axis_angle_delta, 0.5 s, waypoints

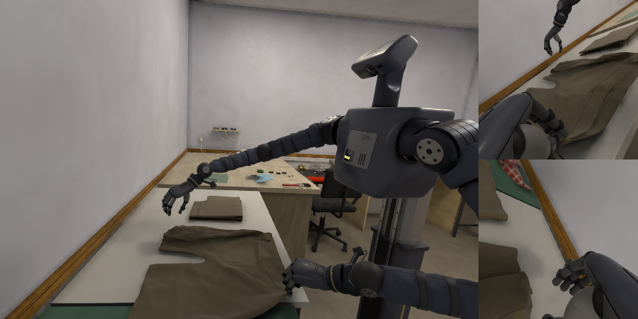R 728 -295 103, 27 -1 -96, 79 57 21, 41, tips 15 19 124, 21 74 126, 4 75 126, -13 76 122, -28 77 109. L 354 115 52, 16 -39 -90, -72 58 -38, 0, tips 10 -51 120, 21 -55 126, 4 -59 128, -13 -47 122, -28 -49 109. Base. Camera 649 636 532, -20 -96 -20, -98 19 6

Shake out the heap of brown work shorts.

right position: 0.0 -0.1 0.0; rotation: -0.33 0.00 0.94 2.1; gripper: 4.1; thumb: 0.0 0.0 0.0; index: 0.0 0.0 0.0; middle: 0.0 -0.1 0.0; ring: 0.0 0.0 0.0; little: 0.0 0.0 0.0
left position: -0.1 -0.1 0.1; rotation: 0.18 0.82 -0.54 0.6; thumb: 1.0 -2.2 -1.2; index: -0.1 2.3 -1.0; middle: 0.1 1.6 -0.8; little: 0.0 0.0 0.0
